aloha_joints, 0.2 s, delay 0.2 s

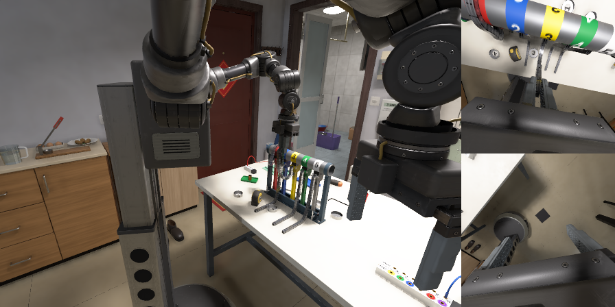R joints -4 128 -7 121 -59 26 127, 344 -532 420, 0 0 -100, 0 -100 0, 110. L joints 108 21 -111 116 -69 12 31, 452 141 311, -5 -3 -100, 47 -88 0, 10. Torso joints 841. Base. Camera 115 -745 623, 12 94 -33, 99 -12 0
[1.883, 0.372, -1.929, 2.020, -1.200, 0.207, 0.546, 0.09, -0.072, 2.227, -0.126, 2.114, -1.035, 0.449, 2.220, 1.00, 0.841, 0.000, 0.000, 0.000]

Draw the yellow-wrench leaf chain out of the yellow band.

[1.709, 0.210, -2.045, 2.101, -1.210, -0.184, 0.767, 0.00, -0.068, 2.228, -0.127, 2.112, -1.037, 0.452, 2.217, 1.00, 0.840, 0.000, 0.000, 0.000]
